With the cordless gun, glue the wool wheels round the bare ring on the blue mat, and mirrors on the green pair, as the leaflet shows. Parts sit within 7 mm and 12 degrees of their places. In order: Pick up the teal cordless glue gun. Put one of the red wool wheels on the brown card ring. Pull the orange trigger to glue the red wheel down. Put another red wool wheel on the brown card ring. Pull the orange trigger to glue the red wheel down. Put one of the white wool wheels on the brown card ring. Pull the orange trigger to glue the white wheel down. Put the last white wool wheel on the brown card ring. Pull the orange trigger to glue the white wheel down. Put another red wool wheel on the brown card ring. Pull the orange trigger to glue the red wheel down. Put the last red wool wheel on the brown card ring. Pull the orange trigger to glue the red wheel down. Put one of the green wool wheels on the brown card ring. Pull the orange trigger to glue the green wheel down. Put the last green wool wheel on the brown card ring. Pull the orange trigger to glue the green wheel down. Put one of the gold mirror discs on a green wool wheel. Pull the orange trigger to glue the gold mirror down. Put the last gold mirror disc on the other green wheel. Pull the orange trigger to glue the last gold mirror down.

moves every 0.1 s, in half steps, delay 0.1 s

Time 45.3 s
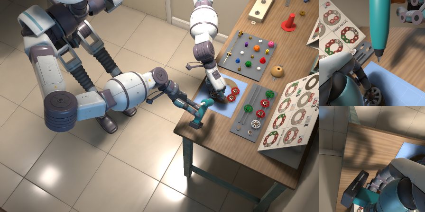C562 R518828411575513435521588542039t525549654i533596656m505621653e391747380 L543866459502600497439504579021t524471633i525414635m509444579e528806598

L502518502
R498498502 L498510502
hold
hold
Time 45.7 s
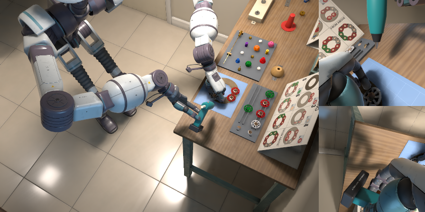C562 R517827409575513435521589542039t525549654i533596656m505621653e389747380 L544869460503600497439504579021t524471633i525414635m509444579e528806598

hold
L500500500t501494499i501507498
L500498500t500498499i500502499
Lt500501500i500499500
L500496500
L500494500t500502500i500499500
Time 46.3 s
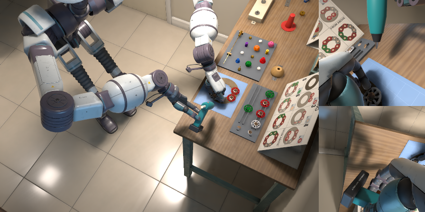C562 R517828409575513435521589542039t525549654i533596656m505621653e389747380 L544868459502600497439504579022t524471633i525413635m509444579e528806598

L500492500t500503500i500496500m500501504
L500488500t500506502i499494501m500501508
L502482498t496508508i498491507m500502509
L511474489500502500500t498507509i498494507m500500508
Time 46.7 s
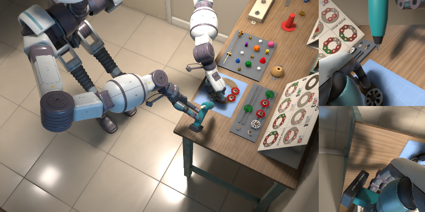C562 R517827409575513435521589542039t525549654i533596656m505621653e389747380 L544867459502600497439504579028t524476635i525409636m509446585e528806598

L524468476500504500500t496504506i498495506m500500506
L546470456500508500500t500502503i499498503
L564476438500510500500e515498441
L575486426500510500500e517500427
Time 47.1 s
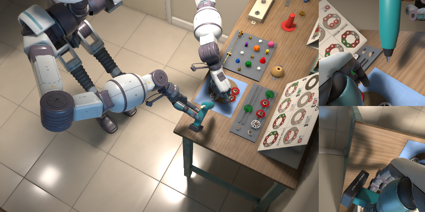C562 R517827409575513435521589541039t525549654i533596656m505621653e390747380 L551861453502600497442504581038t521482643i522402644m509446592e529805594

L579490421500510500500t501500500e513502419
L581496421500512500500m500500501e510506415
L581496421498512500500e508504410
L581498421498510500500e504502406
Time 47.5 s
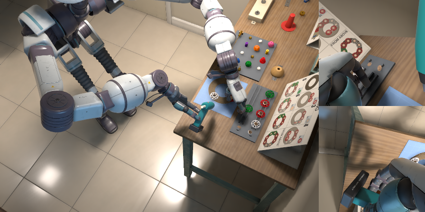C562 R517827409575513435521589542039t525549654i533596656m505621653e390747380 L567859437501600497449503586038t522482643i522402644m509446593e533805577

L581496421498510498500e501498402
L579496423498510498500e497496397
L573500428500510498500e493496399
L555512447500508498500e491500421
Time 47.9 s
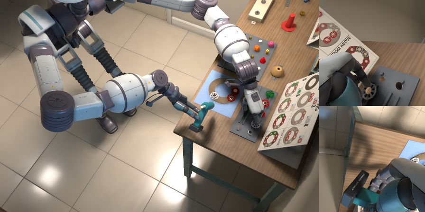C562 R517828409575513435521589542039t525549654i533596656m505621653e390747380 L586858420500600497456502590038t522482643i522402644m509446593e533804551

L535522467
L517520487
L504508498498500498500
R500498502
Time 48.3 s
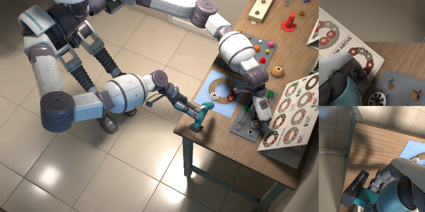C562 R518828409575513435521589542039t525549654i533596656m505621653e389747380 L591862415500600497458503591038t522482643i522402644m509446593e532805544

hold
Lt501499497i501502497
L500512498t502495492i502505492
L500522500500500498500t502496492i502505492
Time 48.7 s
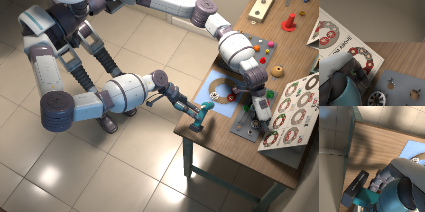C562 R518828409575513435521589542039t525549654i533596656m505621653e390747380 L591862415501600497458503591034t523480640i523405641m509446593e532806544

L500526500t500498499i500501500
L500522502498500498500t500497500i500503500m500500498
L498514500t500499499i500499500m500499500
Lt500498499i500503497m500500499
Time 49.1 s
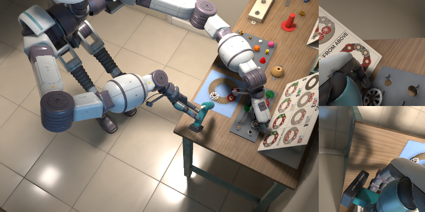C562 R518828409575513435521589542039t525549654i533596656m505621653e390747380 L591867415502600496458504591029t524476637i524408638m509446592e531808544

Lt500496500i501505498m500500496
Lt500494499i501507497
Lt500502498i500498499m500500502
Lt501500497i500499499
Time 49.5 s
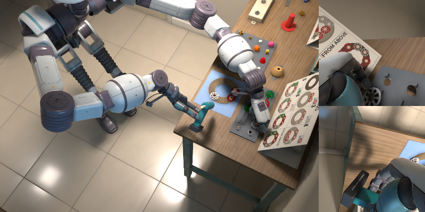C562 R518828409575513435521589542039t525549654i533596656m505621653e390747380 L590867415502600496458504591023t524472635i525413635m509446589e531808544

Lt500497498i500500501
Lt500492499i500501500
Lt500495500i500499500
Lt500497500
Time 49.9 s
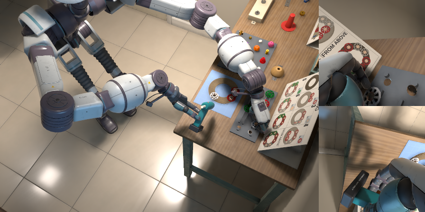C562 R518828409575513435521589542039t525549654i533596656m505621653e390747380 L591867415502600496458504591020t524469633i525411635m509446593e531808544

Lt500502499i500503499
Lt500500499i501507499m500500497
Lt501496498i502509498m500501496
Lt501494498i501507498
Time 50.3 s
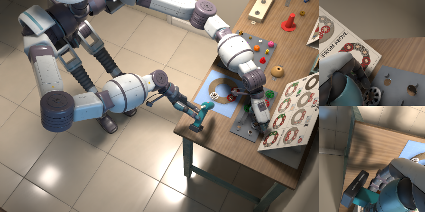C562 R518828409575513435521589542039t525549654i533596656m505621653e390747380 L591867415502600496458504591021t524470633i525413635m509446591e531808544

L500498502t501491498i501507498m500500496
L500482504m500500496
L495464510500502500500m500500496
L483454529500510500500i501508497m500500496
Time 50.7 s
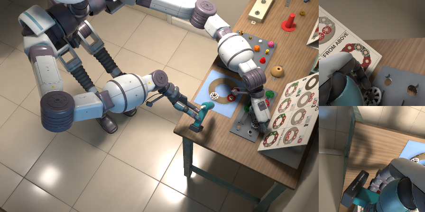C562 R518828409575513435521589542039t525549654i533596656m505621653e390747380 L590863416502600496459504591020t524470634i525413636m509446586e532807546

L469460551502518500500
L461476573502524502500m500500496e513486583
R504498504 L454492582500526502500
R524506518 L452500588500528502500m500499497
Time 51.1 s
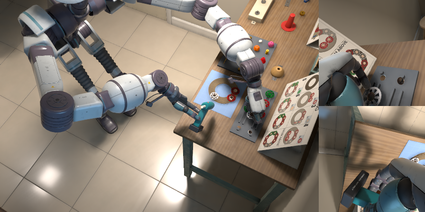C562 R518827409575513435521589542039t525549654i533596656m505621653e389747380 L584858427502600497471504596020t524470634i525413636m509446582e534805556

R547514534 L450502586502528504500
R560526550e572518529 L454502584502526504500
R557532553e573524533 L457504580502524504500m500499499
R544532548e560528528 L462502569502522504500
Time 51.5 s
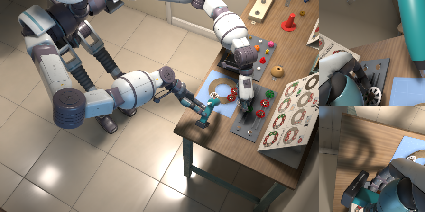C562 R527831417575513435521589542039t525549654i533596656m505621653e399750384 L574858444502600496489504599020t524470634i525413636m509445580e533805576

R527526537500498498500e540526520 L467502553502518504500
R510512519 L481498528
R502504504
R498502500 L498502502
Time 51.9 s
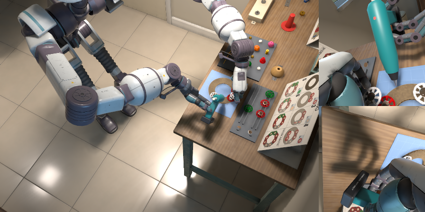C562 R532836423575512435521589541039t525549654i533596656m505621653e408754388 L568858453500600496499504600021t524470634i525413635m509444579e532803587

hold
hold
hold
L500498500
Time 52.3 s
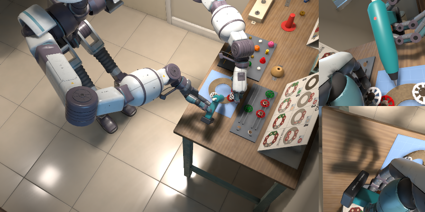C562 R532836423576513436521588542039t525549654i533596656m505621653e408754388 L568858453500600497498503600021t524470634i525413635m509444579e532803587

hold
R500498500
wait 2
Rt504523491m501486501
Rt503523491
hold
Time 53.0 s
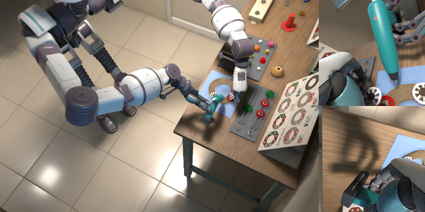C562 R532836423576513436521588542038t525549654i533596656m505618654e408754388 L568858453500600497498503600021t524470634i525413635m509444579e532803586

Rm500489500
Rt505524491m500486500
Rm500485499
hold
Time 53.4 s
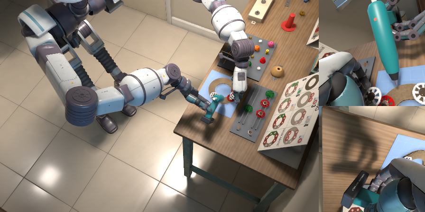C562 R532836423576513436521588542032t524549654i533596656m506607655e408754388 L568858453500600497498503600021t524470634i525413635m509444579e532803586

hold
hold
hold
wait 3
Rm500517500
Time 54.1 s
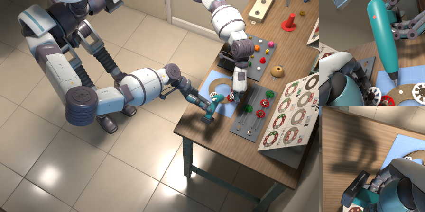C562 R532836423576513436521588542031t525548654i533596656m506604655e408754388 L568858453500600497498503600021t524470634i525413635m509444579e532803586

Rm500518500
Rm501518499
Rm501513499
Rt508523491m500502500
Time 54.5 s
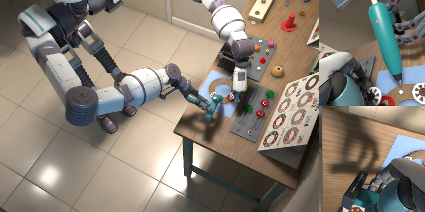C562 R532836423576513436521588542040t522550654i533596656m506624654e408754388 L568858453500600497498503600021t524470634i525413635m509444579e532803586

Rt509523491m499495500
hold
hold
hold
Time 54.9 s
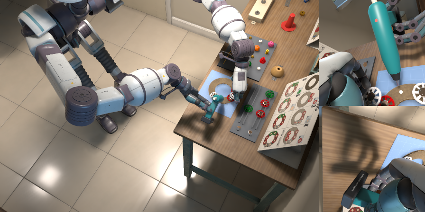C562 R532836423576513436521588542039t524550654i533597656m505621654e408754388 L568858453500600497498503600021t524470634i525413635m509444579e532803586

R487484483 L474506502
R473468465 L450516499
R454462450 L432524500500502498500
R442470449500502500500 L432530498
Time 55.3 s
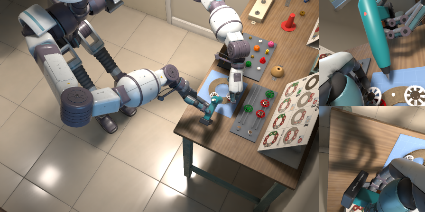C562 R527831418576513436521588542039t524550654i533597656m505621654e401751384 L560861453500600497499503600021t524470634i525413635m509444579e531804589

R444478451 L456536500
R455484462e447480481 L484538501
R476492478e469486489 L500532502e500506502
R493496491 L500522500
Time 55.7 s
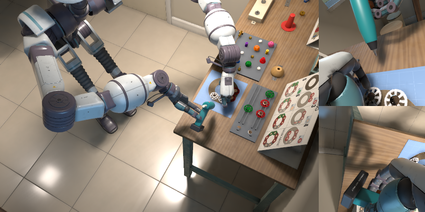C562 R518828409575513435521588542039t524550654i533597656m505621654e391748380 L554868452500600497499503600021t524470634i525413635m509444579e530806590

L502504500498500500500
L498506502
hold
hold
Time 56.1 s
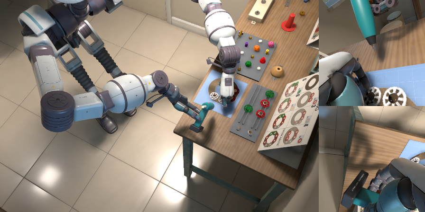C562 R518828409575513435521589541039t524550654i533597656m505621654e390747380 L554869452500600496499504600021t524470634i525413635m509444579e530806590

R500500500 Lt500496499i500504499
L498502500t500499500i500501500
L498500500t500501500i500499500
hold
L500498500t500502500i500498500
L500494500t500502500i500498500
L500488500t500506501i499495501m500501502
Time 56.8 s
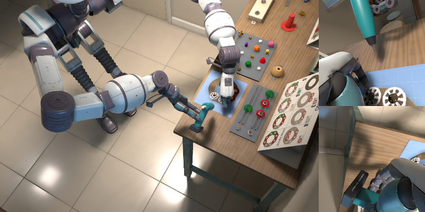C562 R518828409575513435521589541039t524550654i533597656m505621654e390747380 L554868452500600496499504600023t524471634i525411635m509444579e530806590

L502482500t499509506i498492506m500501507
L513472493500494500500t497508508i498495507m500500507
L528466484500490500500i499495507m500500508
L551470472500484500500i499498504m500500507
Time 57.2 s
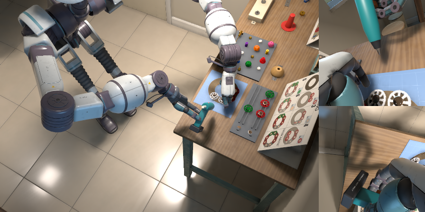C562 R518828409575513435521589541039t524550654i533597656m505621654e390747380 L557863451500600496496504600036t522480641i523403643m509445587e531805589

L572476460500478500500t499501502
L587486452500474500500m500500503e510500437
L595490448500474500500t501501501m500500502e508500430
L597494447500474498500e507500424
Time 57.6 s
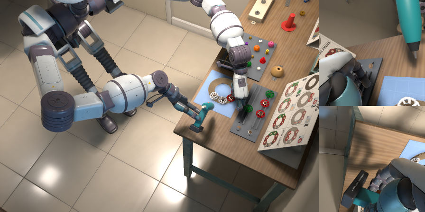C562 R518828409575513435521589541039t524550654i533597656m505621654e390747380 L574860442500600497480503598037t521481643i522402645m509445592e533805577

L597494447500474498500e505498418
L593494448500474498500e503494418
L589496454500476496500
L563510466500482496500
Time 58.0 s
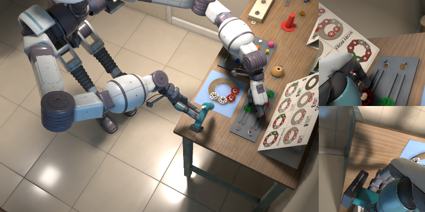C562 R518828409575513435521589541039t524550654i533597656m505621654e390747380 L593859432500600497463502593038t522482643i522402645m509445593e534804560

L540522480500490496500
L519518492
L506506499498498498500
hold
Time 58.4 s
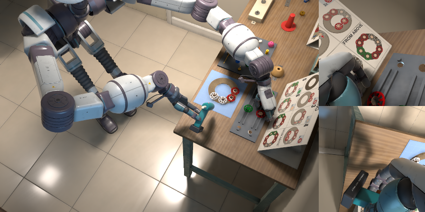C562 R518828409575513435521589541039t524550654i533597656m505621654e390747380 L598862429501600498459502591038t522482643i522402645m509445593e533805554

hold
L500512500500500498500t501499497i501502497
L500524498t502495492i502505492
L500528498500500498500t502495492i502504492
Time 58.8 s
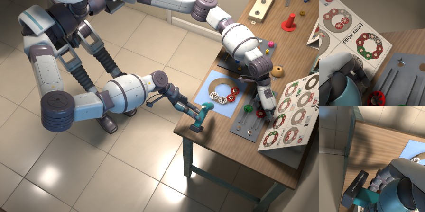C562 R518828409575513435521589541039t524550654i533597656m505621654e390747380 L598864429501600497458503591034t523480640i523405641m509445593e533806554

L500522500t500499500i500501500
L500514502t500497500i500503500m500500497
Lt500500499i500500499m500501500
Lt500498499i500503497m500500499
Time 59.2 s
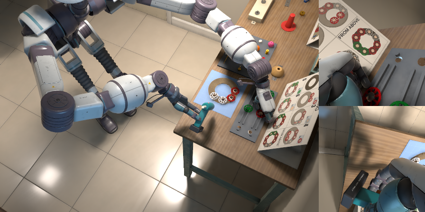C562 R518828409575513435521589541039t524550654i533597656m505621654e390747380 L599867429502600497458503591029t524476636i524408637m509446592e532808554

Lt501496500i501504498m500500497
Lt501493499i501507498m500500496
Lt500502499i500498500m500500502
Li500501499
Lt500502500i501504499m500500503
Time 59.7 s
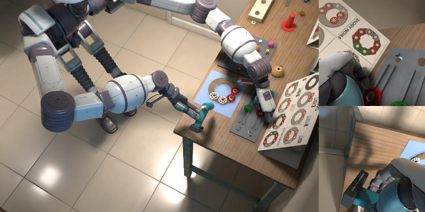C562 R518828409575513435521589541039t524550654i533597656m505621654e390747380 L599867429502600497458504591025t524474636i525411636m509446591e532808554

Lt500498500i501507498m500500497
Lt501496499
Lt501494496i501506499m500500496
Lt500496497i500504500m500500496
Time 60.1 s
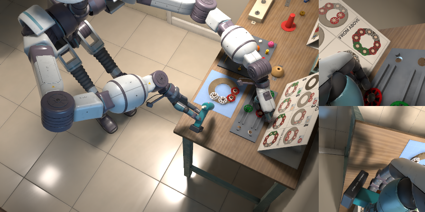C562 R518828409575513435521589541039t524550654i533597656m505621654e390747380 L599867429502600497458504591023t524474636i526416634m509446590e532808554

L496490502500498500500t500496497i501505499m500500496
L491470507500496500500t500497499m500500497
L478458524500488500500i501507497m500500497
L455458550500478500500t500497499e511480581
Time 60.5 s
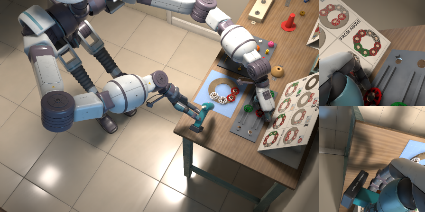C562 R518828409575513435521589541039t524550654i533597656m505621654e390747380 L598863430502600497456504590021t525472633i526415636m509446585e533806558

L435472570500468500500e505486603
L426484582500464500500t499496498i501509496m500499498e498490606
L422494581500464502500e493494598
L420502583500464502500t499495498i502510496m500499497
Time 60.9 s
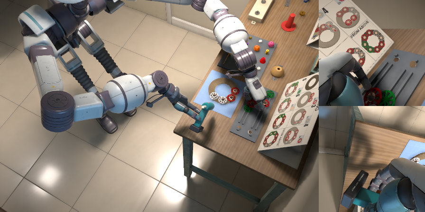C562 R518828409575512435521589541039t524550654i533597656m505621654e390747380 L584858445504600497437505578021t525471634i525415636m509445582e533804580

R499502516 L420502581502464502500
R496504548 L420502583502464502500
R493508580 L422502583502464502500e486492565
R493510598 L422502585502464502500e487488559
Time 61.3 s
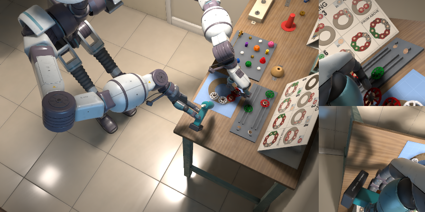C562 R517829415575513435521589542039t524550654i533597656m505621654e394749381 L567858461504600497420505559021t524471634i526415636m509444580e529803596

R499512602 L422502583502464502500m500500499e487488551
R505522595 L422502581502464502500e488490545
R513528577 L431502572504468500500
R519530554 L442502561504472502500
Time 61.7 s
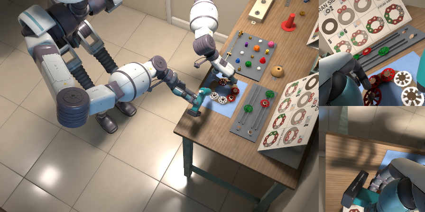C562 R517833435575513435521589542039t524550654i533597656m505621654e407753387 L551858478504600497407505537021t524471634i526415636m509444579e526801606

R517522532 L460502541504482502500
R507512515500498500500 L480502520502492502500
L496500504502498500500
hold
